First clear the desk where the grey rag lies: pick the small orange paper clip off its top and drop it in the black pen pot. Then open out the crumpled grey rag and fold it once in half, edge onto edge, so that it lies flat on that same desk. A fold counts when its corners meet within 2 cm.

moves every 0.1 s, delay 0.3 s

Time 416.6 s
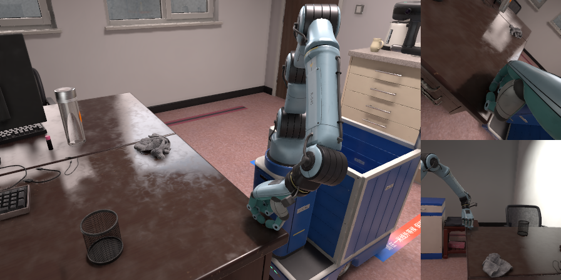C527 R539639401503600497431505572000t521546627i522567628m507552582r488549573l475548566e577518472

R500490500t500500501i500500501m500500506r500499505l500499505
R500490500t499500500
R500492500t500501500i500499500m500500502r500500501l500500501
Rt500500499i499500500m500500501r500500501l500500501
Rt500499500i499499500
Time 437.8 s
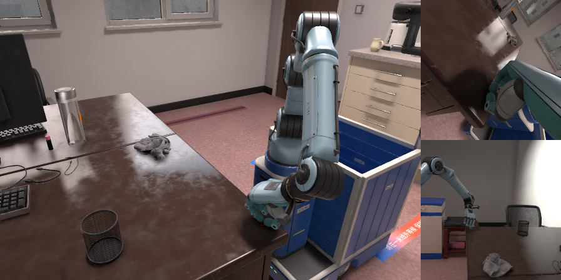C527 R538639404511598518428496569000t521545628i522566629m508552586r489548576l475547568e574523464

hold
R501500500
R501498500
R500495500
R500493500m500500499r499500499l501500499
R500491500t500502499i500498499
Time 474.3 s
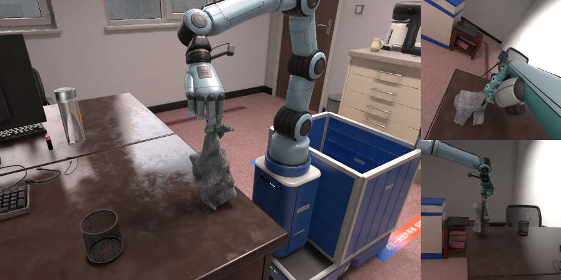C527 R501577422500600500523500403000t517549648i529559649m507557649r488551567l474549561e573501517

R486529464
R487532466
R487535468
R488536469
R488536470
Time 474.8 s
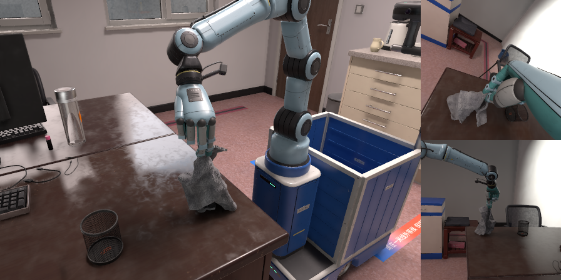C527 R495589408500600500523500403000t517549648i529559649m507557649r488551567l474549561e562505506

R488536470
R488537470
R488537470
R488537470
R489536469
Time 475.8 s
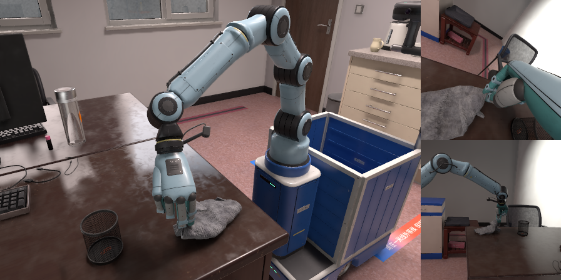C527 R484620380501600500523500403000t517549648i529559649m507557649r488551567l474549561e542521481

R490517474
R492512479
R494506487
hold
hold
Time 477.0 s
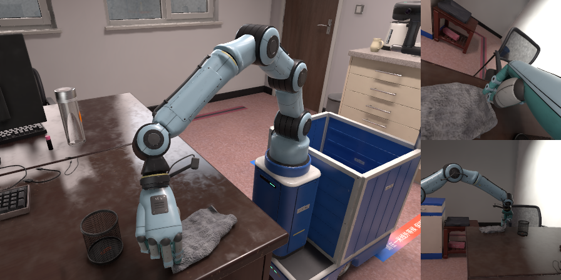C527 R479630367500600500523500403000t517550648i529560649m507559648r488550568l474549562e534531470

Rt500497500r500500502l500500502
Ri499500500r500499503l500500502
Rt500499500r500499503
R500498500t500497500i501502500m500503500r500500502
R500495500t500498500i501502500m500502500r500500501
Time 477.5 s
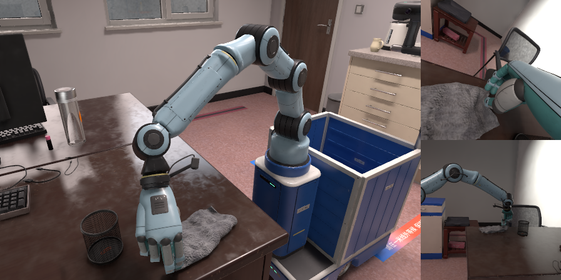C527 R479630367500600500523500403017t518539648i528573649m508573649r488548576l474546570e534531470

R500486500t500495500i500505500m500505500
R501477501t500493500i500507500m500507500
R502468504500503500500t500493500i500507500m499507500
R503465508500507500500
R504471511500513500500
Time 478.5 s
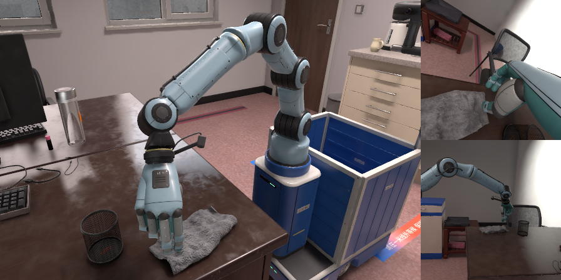C527 R480616370500600500506500400036t517529648i528583649m507583649r488548578l474546571e543522478

R505493516500523501500
R506493516500523501500
R506493516500523501500
R506494516500523500500
R505494516501523500500
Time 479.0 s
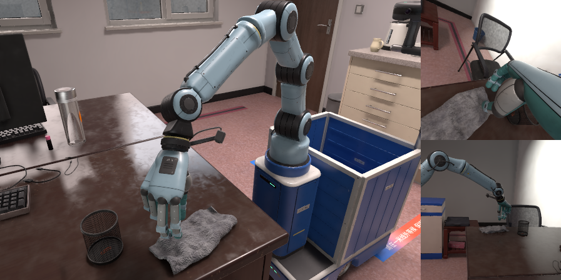C527 R482612377500600500471500404036t517529648i528583649m507583649r488548578l474546571e552514486

R505494516501523500500
R506493516501523501500
R505493516500523501500
R506494516501523501500
R505494516501523500500
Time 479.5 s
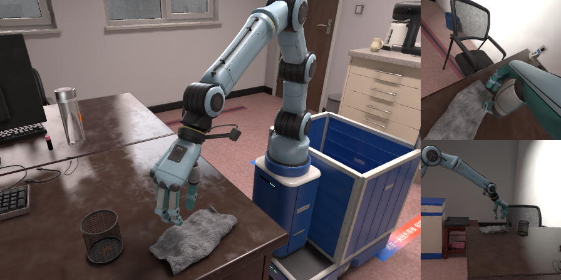C527 R485610384501600500440500420036t517529648i528583649m507583649r488548578l474546571e560509492

R505494516501524500500
R505494516501524500500
R505493516501524501500
R505494516501523500500
R506493516501523500500
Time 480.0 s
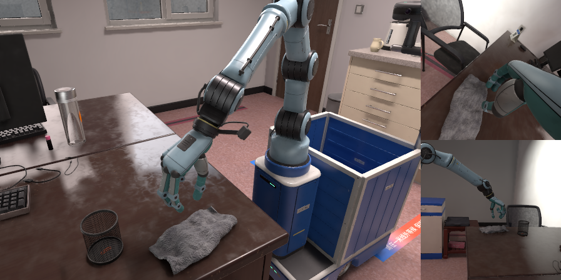C527 R487607391500600500416500446036t517529648i528583649m507583649r488548578l474546571e566508495

R505494516501524500500
R506494516501524500500
R505494516501523500500
R505494517501523500500
R506494516501523500500
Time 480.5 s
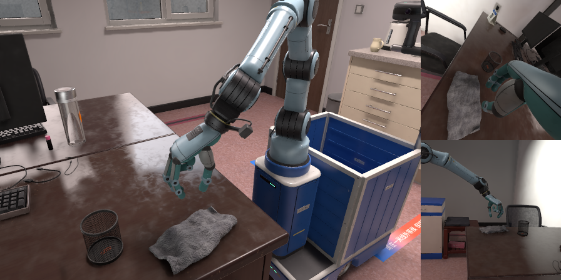C527 R490604398500600499402500479036t517529648i528583649m507583649r488548578l474546571e569508497

R506494516501524500500
R506494516501524500500
R505494515501523500500
R505494514501521499500
R505496512501517499500
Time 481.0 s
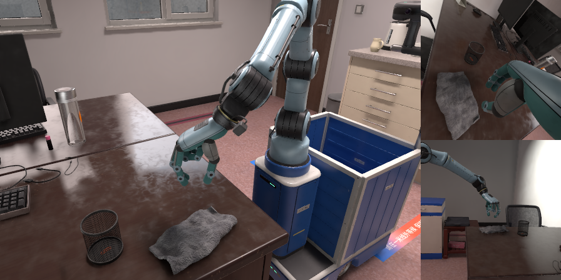C527 R492602405500600499401500515036t517529648i528583649m507583649r488548578l474546571e570508496

R504498509501512499500
R502499505
R501499502501503500500
hold
R500500500
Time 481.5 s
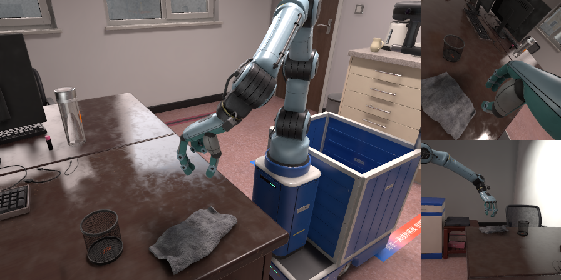C527 R494600411500600500408500540036t517529648i528583649m507583649r488548578l474546571e570508494

hold
R499501500500500499500t500498500i500501500m500501500
R497504499498502498500i500502500m500502500
R493508497497504496500
R488514494495508492500
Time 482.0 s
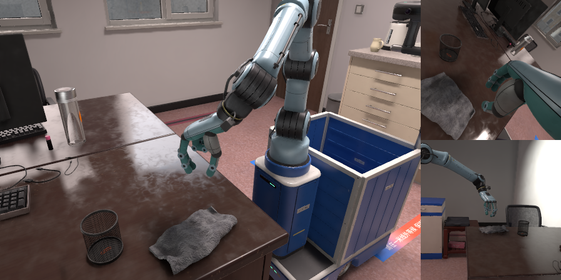C527 R494600411500600500409500541036t517529648i528583649m507583649r488548578l474546571e570508494

R484519491493510489500
R481522490491512488500
R480524490490513487500
R479524490490514487500
R481524491491514486500
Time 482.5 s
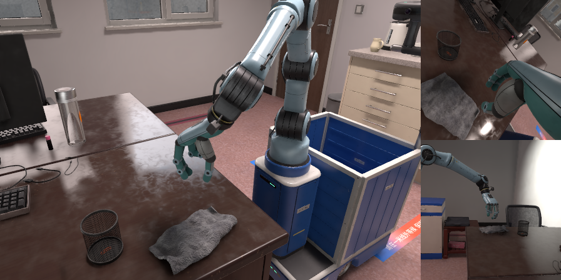C527 R490605408510599493414512550040t517527648i528585649m507585649r488548578l474546571e564511489

R484522491491513487500
R487522492491512488500
R491526491494508492500
R495530489496504496500
R502532488
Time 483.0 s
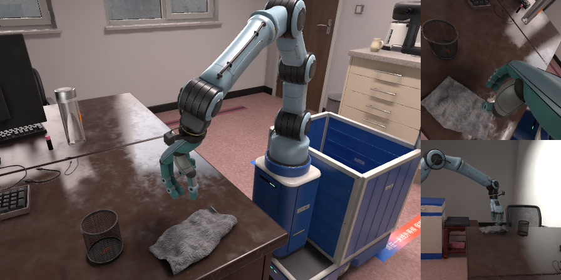C527 R483615403526593476431536563040t517527648i528585649m507585649r488548578l474546571e553516483

R506529490
R508523491500500500500
R507516493
R507509493
R507504493
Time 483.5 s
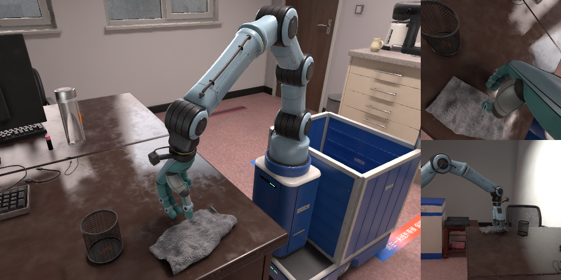C527 R482628398530591470436542564040t517527648i528585649m507585649r488548578l474546571e549521478

R506501495
R503500497
hold
hold
hold
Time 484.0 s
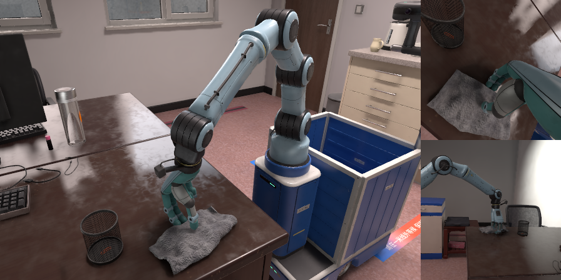C527 R485631395530591470436542564040t517527648i528585649m507585649r488548578l474546571e549522476

R502500505
R505500510
R508500513
R510500512
R512500510
R512500506
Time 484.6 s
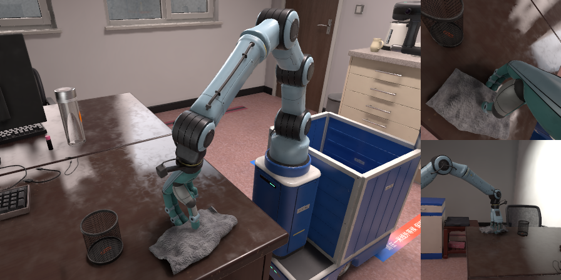C527 R486631397530591470436542564040t517527648i528585649m507585649r488548578l474546571e550520478

R511500501
R509500496
R508500493
R507500493
R505500495
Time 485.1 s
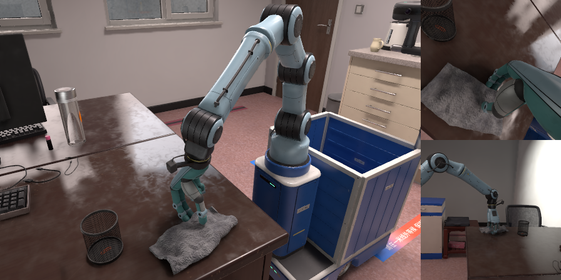C527 R491631400529591470436542564040t517527648i528585649m507585649r488548578l474546571e553519480

hold
hold
hold
Rt501502500i500498500m500498500
Rt501505500i500495500m500495500
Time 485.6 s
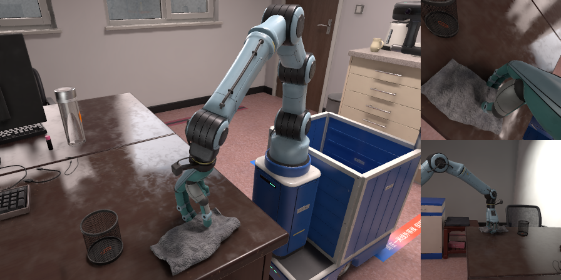C527 R493631398530591470436542564040t517527648i528585649m507585649r488548578l474546571e554519479

Ri500495500
Rt500504500i500494500m500495500
Rt500503500i500495500m500495500
Rt500503500i500494500m500495500
Rt500503500i500494500m500495500
Rt500504500i500494500m500495500
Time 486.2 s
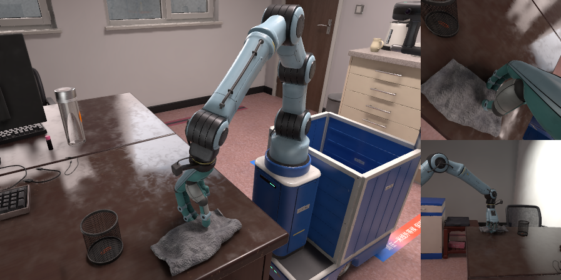C527 R493631398530591470436542564026t518533648i528577649m507578649r488548578l474546571e554519479

Ri500494500m500495500
Rt499504500i500494500m500495500
Rt499504500i500494500m500495500
Rt500504500i500494500m500495500
Rt500504500i500493500m500495500
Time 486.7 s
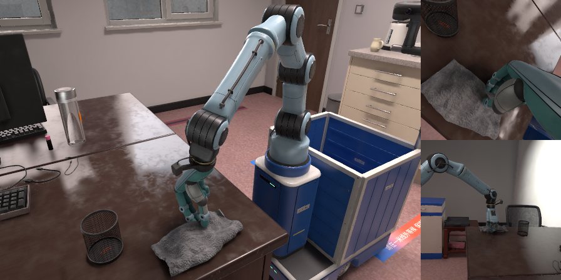C527 R493631398530591470436542564013t518538648i529567650m507570649r488548578l474546571e554519479

Rt500504500i500493499m500495500
Rt500505500m500495500
Rt500505500m500494499
Rt500506499
Rt500507499
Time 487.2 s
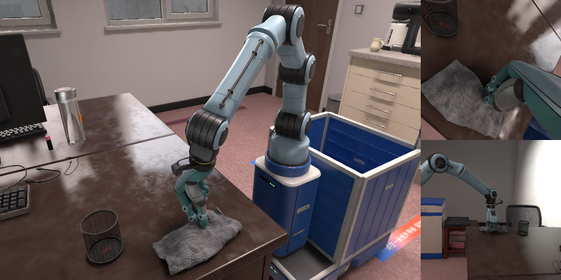C527 R493631398530591470436542564000t518543648i529559649m507562650r488548578l474546571e554519479

Rt500506499i498496499
Rt501512496i497493497m500495497r500500498l501500498
Rt502518493i497491496m499491495r500500496l501500497
Rt502520493i497490496m499491495
Rr500500496l501501497
Ri497492497l501501497
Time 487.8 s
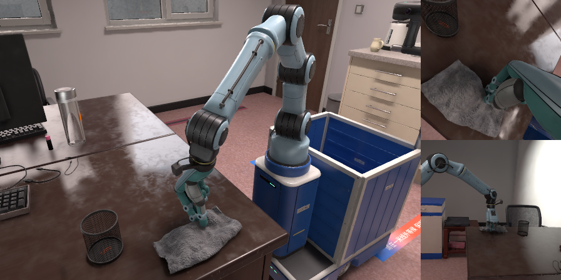C527 R493631398530591470436542564000t517544649i529558649m507559649r488548576l475546569e554519479

R500499500r500500497l501501497
R499495500502500502500r500501497l500500497
R499490500504500504500r500501497l500500497
R499484500507500507500r500501497
R499481501508500508500r500501497l500501498
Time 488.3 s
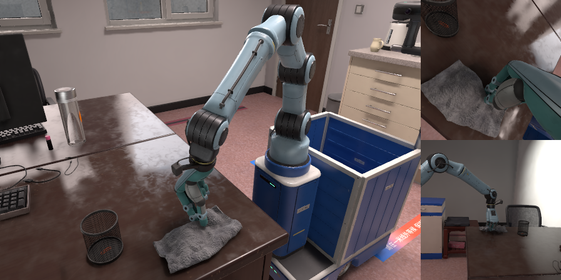C527 R493631398529591471436541565000t517544649i529558649m507559649r488548571l475548565e554519479

R500482501508500508500l500501498
R500486501506500506500r499501498
R500492500r499502499l500501499
hold
hold
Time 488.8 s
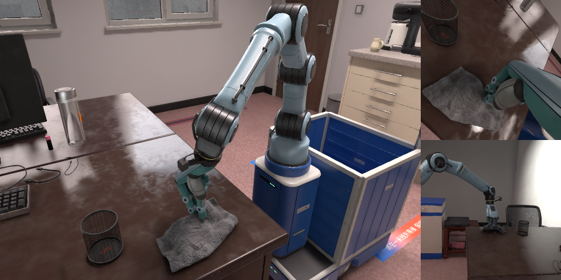C527 R492624399519596480432528568000t517544649i529558649m507559649r488549567l474549561e557518478

hold
R499503509501502500500
R497506518501504500500
R496508528500506500500
R495508532500506500500
R495506536500506500500
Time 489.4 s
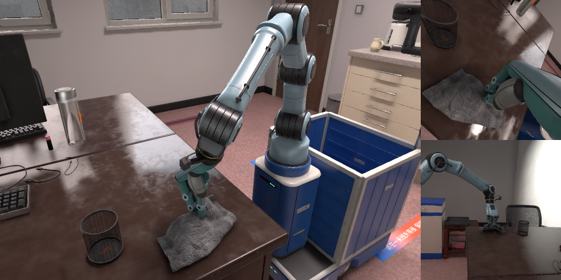C527 R492624400518597482433526570000t517544649i529558649m507559649r488551567l474549561e557518478

R495504537500505500500
R495501538500504500500
R495500538500504500500
R496500533501504500500
R496500525
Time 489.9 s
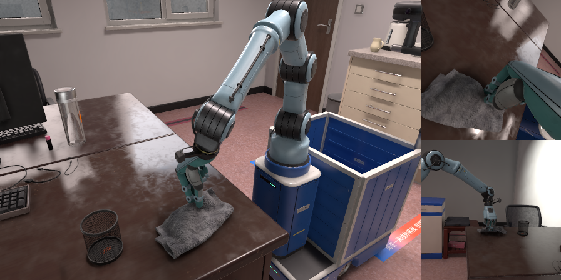C527 R490626415517596480439526575000t517545649i529558649m507559649r488551567l474549561e558514487

R498500515501502500500
hold
hold
hold
R503496497503498502500
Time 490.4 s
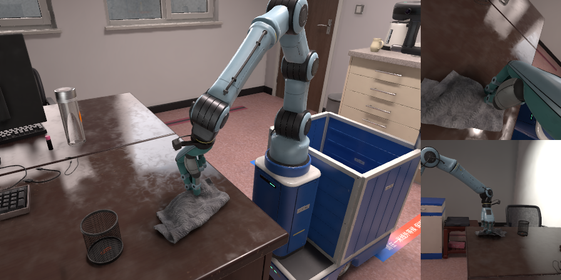C527 R488626426516597479443526578000t517545649i529558649m507559649r488551567l474549561e559512493

R506491493505497505500
R510483488509495508500
R513478485512493511500
R517475482515492513500
R519476479516491513500
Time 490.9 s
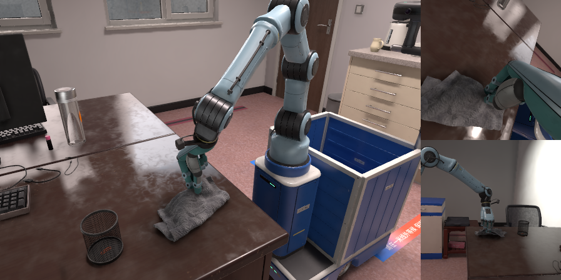C527 R490624425511598485439519577000t517545649i529558649m507559649r488551567l474549561e561512491

R522477476516491513500
R524480474516490513500
R527484471516489513500
R529490469516489513500
R532500467517490512500
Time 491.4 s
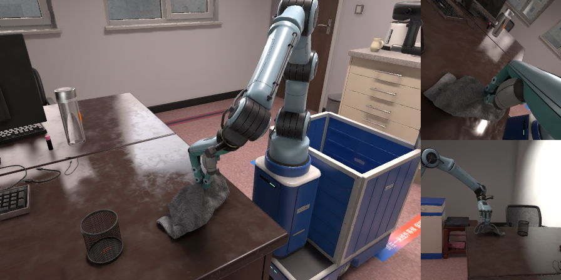C527 R497614417493599509429489569000t517545649i529558649m507559649r488551567l474549561e567513483

R534508465517492512500
R532517466516493512500
R529523469515495511500
R526528473511499510500
R523530477507502509500
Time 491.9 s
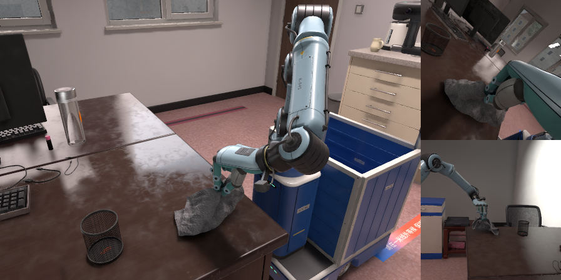C527 R510613403472591530425459552000t517545649i529558649m507559649r488551567l474549561e573521467

R519527481504504507500
R514523486503503505500
R508515491501502503500
R504507496
hold
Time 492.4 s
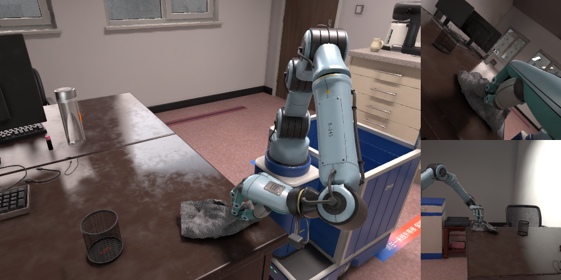C527 R519624394461582541432444547000t517545649i529558649m507559649r488551567l474549561e577534449

hold
hold
hold
hold
hold
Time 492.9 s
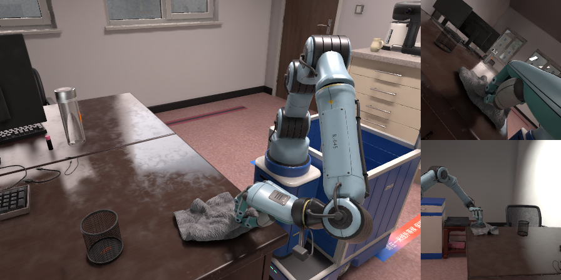C527 R520626393460582541433443548000t517545649i529558649m507559649r488551567l474549561e577536448

hold
hold
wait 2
R504500494
R507501487
R511502480
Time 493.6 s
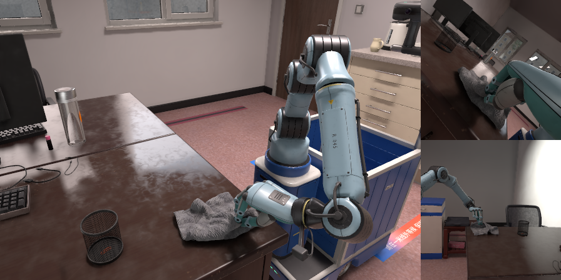C527 R520626393460582541433444548000t517545649i529558649m507559649r488551567l474549561e577536448

R513503477501501501500
R513505476502503502500
R513507477504506503500
R512509478505508505500
R511510480505508506500e501531467
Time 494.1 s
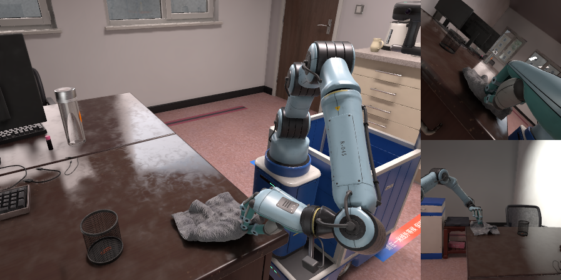C527 R524627385460581543434442548000t517545649i529558649m507559649r488551567l474549561e579541442

R508509484504507505500e500520469
R505507489503505503500e499508475
hold
R501502499501501501500
hold
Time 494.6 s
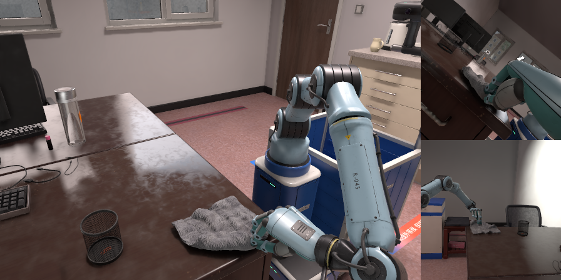C527 R529630377460575552443435551000t517545649i529558649m507559649r488551567l474549561e579551428

hold
hold
R500499501499500499500t503519494i497492497m500493496
R500497501498500498500t502515495i498496498m500496497r500499502l501499502
R500496501497500497500t501505498i500507501m500503499r500498505l501499503
R500495500496500497500t501504499i500508502m500503500r500498510l500499506
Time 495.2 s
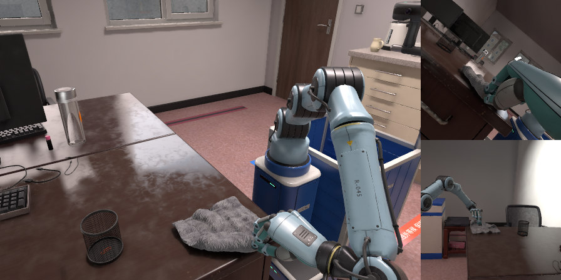C527 R529630377460575553444434551000t517545649i529558649m507559649r488551567l474549561e579552427

R501495498495500497500t501501499i499506499m500507500l500499505
R502494495494500495500t501502500i500509501m500504501r500499505
R505491492493498493500t501498500i500512499m500506500r500500502l500500502
R506486489491495489500t501494500i500508499m500506500r500500502l501500502
R505479488488489485500t500491500i500506499m500508500r500500501
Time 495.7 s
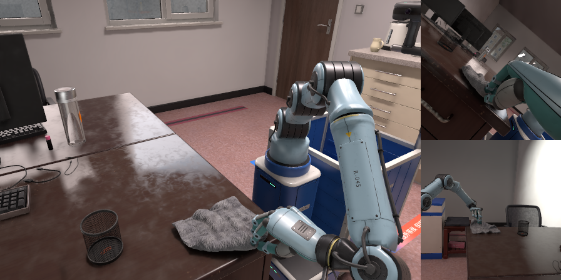C527 R529629376464580548441440555001t517546648i528564649m508566649r488548577l474547567e579548429

R501473490486483482500t500489500i500506500m500509500l501500502
R494468497487476481500t500491500i500507500m500508500l500499501
R487468505488470481500l500499501
R481468510489466482500i500502500
R478469513489465483500
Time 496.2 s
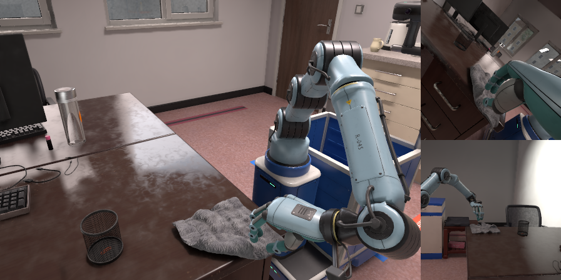C527 R531621371476593528421465550026t518534648i528578649m508578649r488548579l474547570e580533442

R476471515489465484500
R474474517490465485500
R473477518492464488500
R472481519495463492500
R471485519497461496500
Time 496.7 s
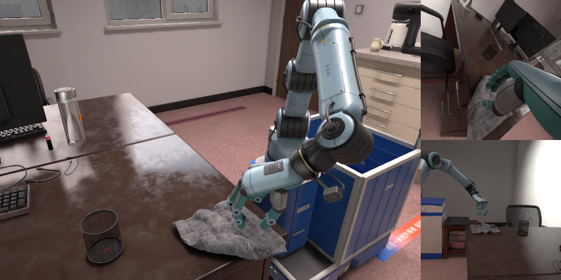C527 R522608375494600505400493505030t518532648i528580649m508580649r488548579l474546570e576511473

R470488520499461498500
R471492520499464499500
R473494519499467500500
R475496517499470500500
R477496516499473501500
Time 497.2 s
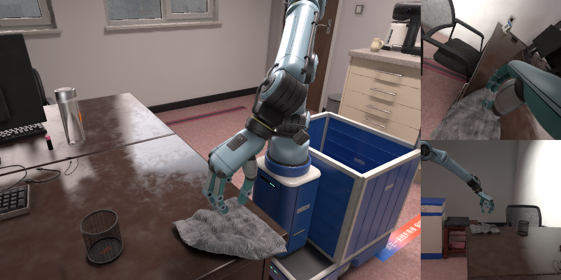C527 R510602383501600501414501450030t518532648i528580649m508580649r488548579l474546570e573503494

R479496515499475500500
R481497513499478501500
R483497511499481501500
R488498508499486500500
R493498504500492500500
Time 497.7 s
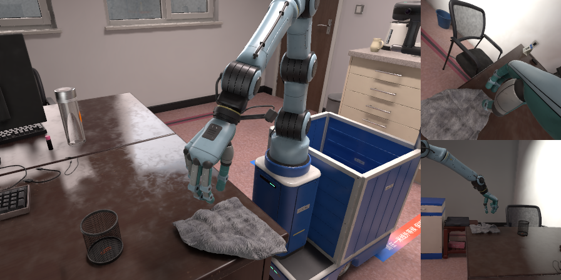C527 R501600390501600500441500419030t518532648i528580649m508580649r488548579l474546570e569501501

hold
R500500500
hold
hold
hold
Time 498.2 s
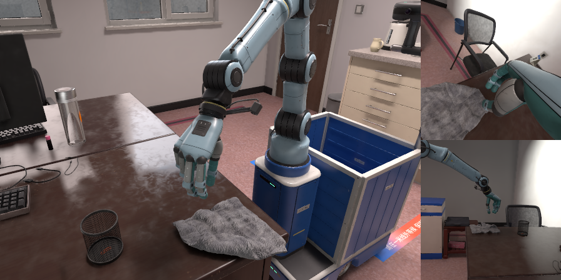C527 R497599392500600500452500413030t518532648i528580649m508580649r488548579l474546570e568501502

R505503499498502502500t500498500i500502500m500502500
R509506497496505503500t500494500i500505500m500505500
R514508496495507505500t500494500i500506500m500505500
R515510496494508506500
R518509495493508507500
R517509495493507506500m500501500
R516509494493506505500
R515507495494505505500
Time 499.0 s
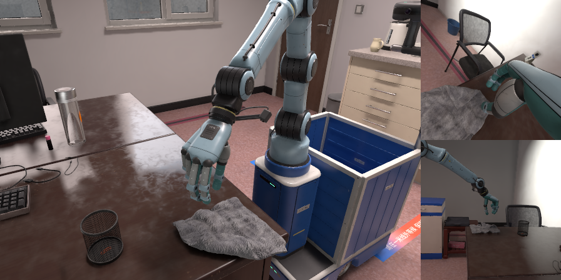C527 R502602390494600494444491417041t518526648i528586649m508585649r488548579l474546570e572500504

R514507495494505505500
R515508495494506505500
R518511494492509507500e513528511
R522513493491510508500e514532511
R524515491489512510500e514536509
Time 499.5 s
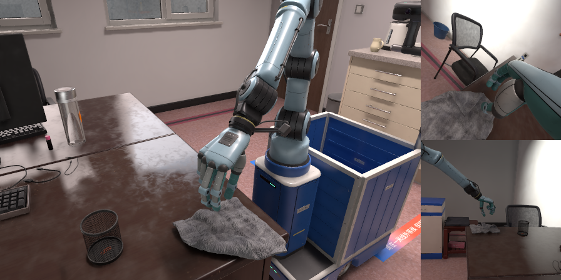C527 R508606387485598485439479424042t518526648i528586649m508586649r488548579l474546570e576504507

R526517490488513511500
R524519490488512511500
R520519491488511510500
R513524491491507507500
R507530491494504505500
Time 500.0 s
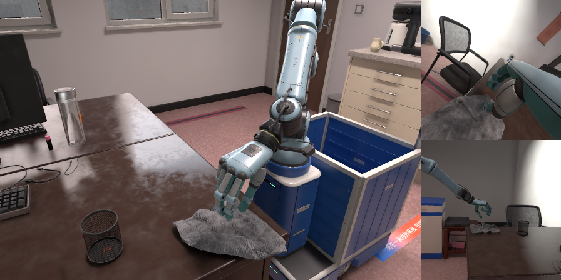C527 R517612384469592476431460439042t518526648i528586649m508586649r488548579l474546570e582519509

R501532492497501503500
R497530494498500502500
R492521494
R488513494
R485506494
